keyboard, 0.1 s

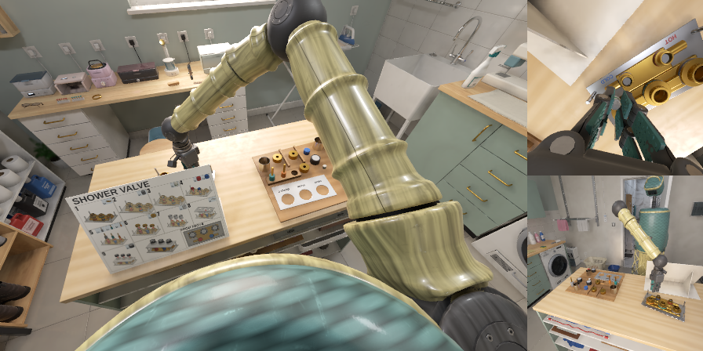R -296 651 553, 2 100 -1, -72 2 69, 13. Base. Head -16 50. Camera 1615, 0 77 64, 100 0 0

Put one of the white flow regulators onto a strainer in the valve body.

> a23 s4 x3
